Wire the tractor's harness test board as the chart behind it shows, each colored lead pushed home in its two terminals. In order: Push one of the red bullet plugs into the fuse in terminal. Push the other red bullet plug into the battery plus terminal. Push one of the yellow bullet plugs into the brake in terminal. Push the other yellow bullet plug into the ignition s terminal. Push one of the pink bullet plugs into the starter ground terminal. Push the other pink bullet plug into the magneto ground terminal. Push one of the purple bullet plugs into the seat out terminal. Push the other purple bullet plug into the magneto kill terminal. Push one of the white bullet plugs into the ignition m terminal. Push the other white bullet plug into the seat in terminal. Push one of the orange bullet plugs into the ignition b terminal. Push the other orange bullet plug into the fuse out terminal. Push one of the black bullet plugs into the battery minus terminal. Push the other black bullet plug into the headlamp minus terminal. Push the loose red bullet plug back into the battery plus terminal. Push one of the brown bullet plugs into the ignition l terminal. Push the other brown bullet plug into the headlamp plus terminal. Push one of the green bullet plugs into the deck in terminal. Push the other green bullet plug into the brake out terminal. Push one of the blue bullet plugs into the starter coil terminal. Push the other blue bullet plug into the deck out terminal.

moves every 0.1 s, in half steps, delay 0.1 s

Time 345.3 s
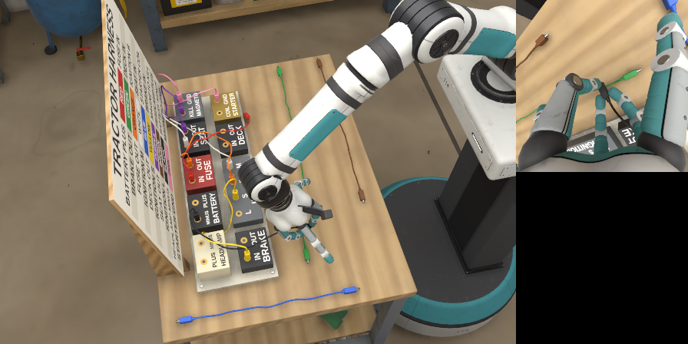C557 R512776395538592508410539481021t500483647i608465633m513514647r487514647l392465633e563661431

Rm496502500r504501499
Rm496501500
Rr505500499
Rm495499499r505499499
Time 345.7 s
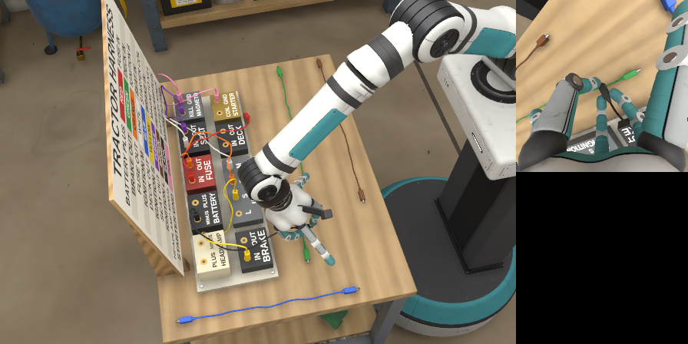C557 R512776396538592508410539481023t500483647i613463629m512517648r488516648l389464631e563661431

R498492501498500504500m495498498r505499498
R491474501496500515500m494498498r505498498
R477454498494500523500m494498497r506498497
R458444495495500525500m494497497
